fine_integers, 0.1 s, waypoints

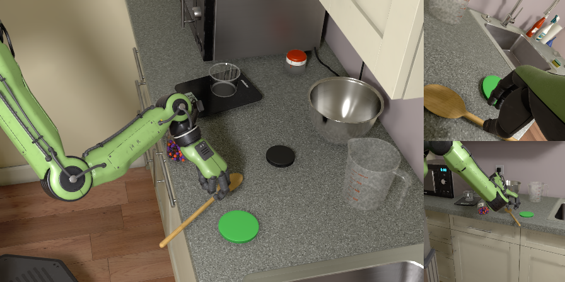R 438 -479 53, -1 -4 -100, 17 -98 4, 26, tips 15 26 125, 24 66 126, 7 68 125, -10 40 66. Camera -227 -1252 1106, 49 57 -66, 78 -63 3
43791,-47920,5276,30912,2639,-217,2565,1500,2633,12464,2382,6630,12606,667,6765,12525,-1016,4011,6572

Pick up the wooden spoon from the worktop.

43849,-47932,5325,30950,2663,-220,2858,1509,2496,12458,2404,6912,12496,646,6883,12510,-1014,4013,6591
